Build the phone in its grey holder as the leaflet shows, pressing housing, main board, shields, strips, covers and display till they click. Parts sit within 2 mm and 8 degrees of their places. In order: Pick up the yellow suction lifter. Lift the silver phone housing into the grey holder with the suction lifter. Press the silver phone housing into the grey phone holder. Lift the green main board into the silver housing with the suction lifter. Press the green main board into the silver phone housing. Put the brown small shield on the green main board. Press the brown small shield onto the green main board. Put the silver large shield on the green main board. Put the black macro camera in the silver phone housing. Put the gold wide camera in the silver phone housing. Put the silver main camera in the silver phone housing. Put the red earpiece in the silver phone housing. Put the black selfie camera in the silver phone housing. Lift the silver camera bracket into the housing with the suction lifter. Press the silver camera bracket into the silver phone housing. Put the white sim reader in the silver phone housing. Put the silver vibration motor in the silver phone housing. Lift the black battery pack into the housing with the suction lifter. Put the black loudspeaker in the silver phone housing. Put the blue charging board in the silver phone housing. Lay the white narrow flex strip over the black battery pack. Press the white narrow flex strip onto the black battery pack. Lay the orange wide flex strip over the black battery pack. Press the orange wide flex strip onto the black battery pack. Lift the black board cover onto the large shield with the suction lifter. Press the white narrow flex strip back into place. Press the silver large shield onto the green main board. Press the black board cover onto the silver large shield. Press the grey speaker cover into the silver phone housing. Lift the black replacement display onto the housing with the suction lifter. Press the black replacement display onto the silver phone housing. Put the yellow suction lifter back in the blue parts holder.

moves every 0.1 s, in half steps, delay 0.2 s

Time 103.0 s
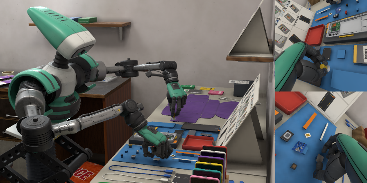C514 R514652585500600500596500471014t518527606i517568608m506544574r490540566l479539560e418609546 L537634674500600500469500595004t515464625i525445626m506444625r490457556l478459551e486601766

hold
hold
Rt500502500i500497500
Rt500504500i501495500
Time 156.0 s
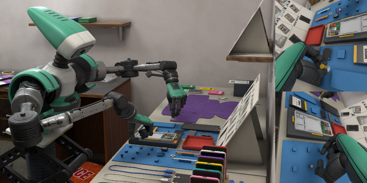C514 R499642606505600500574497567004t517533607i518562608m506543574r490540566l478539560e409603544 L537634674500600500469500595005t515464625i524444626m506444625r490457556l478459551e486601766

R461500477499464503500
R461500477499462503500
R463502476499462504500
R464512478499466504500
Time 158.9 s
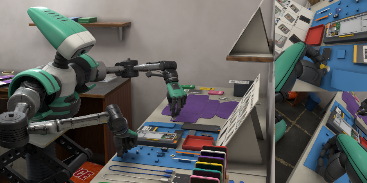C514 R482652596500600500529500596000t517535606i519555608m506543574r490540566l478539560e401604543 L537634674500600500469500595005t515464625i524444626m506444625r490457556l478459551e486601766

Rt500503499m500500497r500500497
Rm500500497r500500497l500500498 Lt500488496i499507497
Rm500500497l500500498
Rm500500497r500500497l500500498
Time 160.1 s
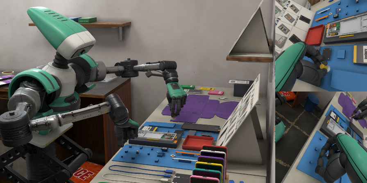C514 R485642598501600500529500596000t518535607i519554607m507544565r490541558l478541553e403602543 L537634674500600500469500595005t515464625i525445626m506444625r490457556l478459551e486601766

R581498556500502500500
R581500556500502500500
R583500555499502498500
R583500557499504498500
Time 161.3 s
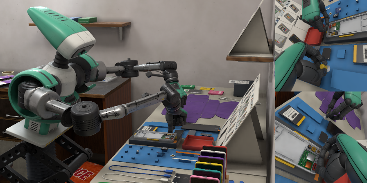C514 R533645631499600500533501594000t517535607i519554607m507544565r490542558l478541552e454606572 L537634674500600500469500595005t515464625i524445626m506444625r490458557l478459552e486601766

hold
hold
Rt501505497i500497499
R500502500
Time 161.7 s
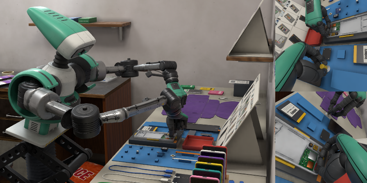C514 R533647631500600500534500594000t517535607i519554607m507544565r490542558l478541552e454607571 L537634674500600500469500595005t515464625i524445626m506444625r490458557l478459552e486601766

R499506498
R499506498
hold
hold
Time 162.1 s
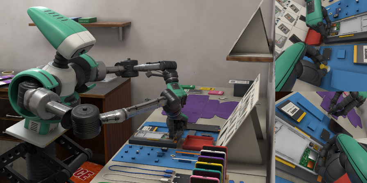C514 R533648631500600500534500594000t518536606i519555608m507544565r490542558l478541552e454607571 L537634674500600500469500595005t515464625i524445626m506444625r490458557l478459552e486601766

Rt500502499i500498499 L513488489500502500500
Rt500501500i500499500 L531480478
Rt500499500i500501500 L550486461497504499500
R500498500t500498500i500502500 L569496446496508499500
R500486500t500497500i500503500 L579498439495508497500e542498415
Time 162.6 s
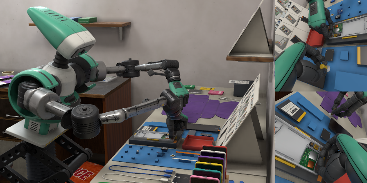C514 R533648631500600500534500594000t518536607i519555608m507544565r490542558l478541552e453607571 L542631671500600500470500595005t515464625i524445626m506444625r490458557l478459552e490601759

R500472500t500496500i499504500 L580498436497508497500t503489497i498506498m500505498l501500500e537492406
R498458501t500498500i499505500m500499505r500499504l500500502 L579498439497508497500t503488496i498507498m500506497e532492397
R498452501t500501500m500500506l500500503 L577500440495508497500r500499499e524490391
R498448501500502500500t500501500m500499507l500499504 L568516449495506497500l500500499e514496399
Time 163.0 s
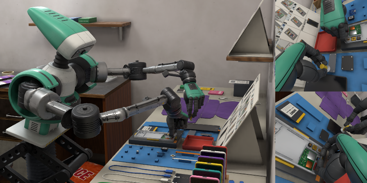C514 R533645631500600500534500594003t518533606i519557608m507544565r490542558l478541552e454606571 L557631660500600497475503597005t515464625i524445626m506444625r490458557l478459552e497601745

R493450498498506501500m500500502r500500502l500500503 L552532460497504497500e504502415
R482466495499516503500m500500502r500500502l500500502 L529544478499502496500e499510452
R470484493501528504500m500500502r500500502l500500502 L508542493
R464494493501534504500r500500502 L501526502
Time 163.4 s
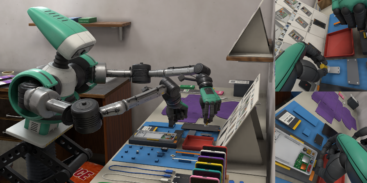C514 R533635631500600500536500593004t518533606i518561608m507543571r490541562l478540556e454602570 L571635649499600494480506598005t516464625i525444626m506444625r490457556l478459551e501600722

R462498491501534504500m500500502r500500502
R463500491501536504500 L500500500
R463500491501536504500r500499502l501499501e462486468
R463500491499536504500
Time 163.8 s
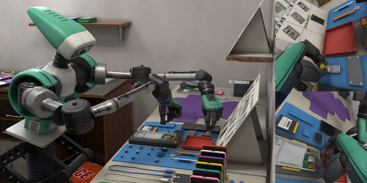C514 R526633629498600501556501583004t518533606i518561608m507543573r490541564l478540558e447601563 L572640648501600494481506598005t516464625i525444626m506444625r490457556l478459551e501602721

R461498489499536504500
R461500489501536504500 Lt500488496
R463498491501536504500
R463500491500536506500
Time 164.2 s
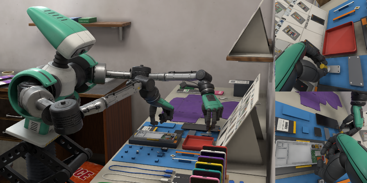C514 R517633626495600502579502562004t518533606i518561608m507543574r490540566l479539559e437598555 L572640648501600494481506598005t516464625i525444626m506444625r490457556l478459551e501602721

R463500491500536506500
R463500491499534504500
R465500490499532504500
R474506491499524504500
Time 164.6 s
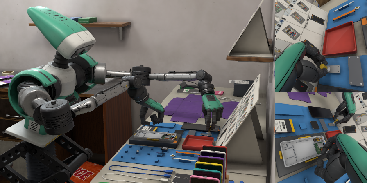C514 R510633624493600504591505541004t518533606i518561608m507543574r490540566l479539559e433597552 L572640648501600494481506598005t515464624i524444626m506444625r490457556l478459551e501602721

R484510497501516502500
R491508499
hold
hold
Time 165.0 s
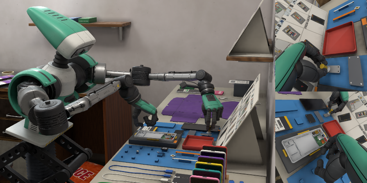C514 R504634623492600505597506524004t518533606i518561608m507543574r490540566l479539559e429596550 L572640648501600494481506598005t515464624i524444626m506444625r490457556l478459551e501602721

hold
R516492505498500501500t500495500i500504499
R538486507e533486517
R562488511496500499500t500496500
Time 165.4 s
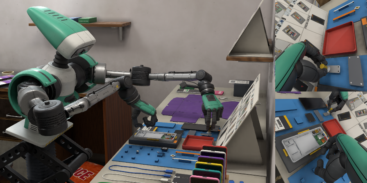C514 R505634623492600505597507523005t518532606i518562608m507543574r490540566l479539559e430596550 L572640648501600494481506598005t515464624i524444626m506444625r490457556l478459551e501602721

R580496514495500497500
R589500516495500497500
R591502515495500497500
R585512515495500497500
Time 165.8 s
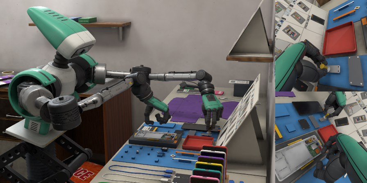C514 R521633626492600502597507523011t518528606i518565607m507543574r490540566l479539559e442595558 L572640648501600494481506598005t515464624i524444626m506444625r490457556l478459551e501602721

R571524513495500497500e543502543
R542542507e525508526
R517552501
R502554499
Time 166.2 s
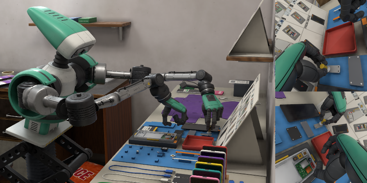C514 R535636629492600499597508523011t518528606i518565607m507543574r490540566l479539559e451595566 L572640648501600494481506598005t515464624i524444626m506444625r490457556l478459551e501602721

R499542498
R499524498
R500508500
hold
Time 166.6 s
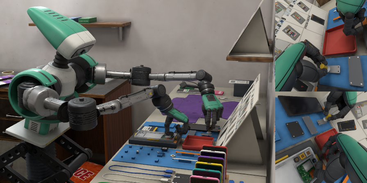C514 R536647628493600499597507523011t518528606i518565607m507543574r490540566l479539559e452599567 L572640648501600494481506598005t515464624i524444626m506444625r490457556l478459551e501602721

hold
R498498501
hold
R498504501
R498510501
hold
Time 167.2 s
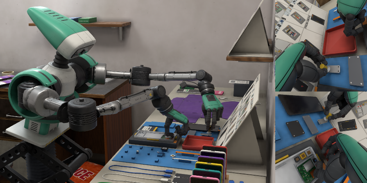C514 R536647628493600499597507523011t518528606i518565607m507543574r490540566l479539559e451600567 L572640648501600494481506598005t515464624i524444626m506444625r490457556l478459551e501602721

R501502504
hold
hold
hold
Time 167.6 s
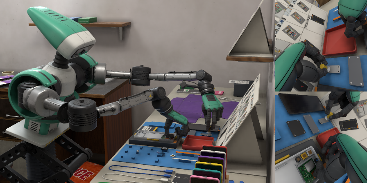C514 R536648629493600499597507523011t517528606i518565607m507543574r490540566l479539559e451600567 L572640648501600494481506598005t515464624i524444626m506444625r490457556l478459551e501602721

R499492498
R498484494t500500501
R499476496
R499476498
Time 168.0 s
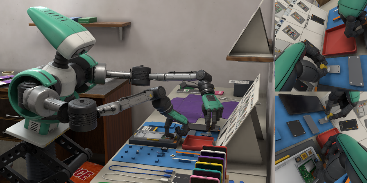C514 R536647629493600499597507523011t517528606i518565607m507543574r490540566l479539559e452600567 L572641648501600494481506598005t515464624i524444626m506444625r490457556l478459551e501602721

R500484500
hold
hold
L499506498
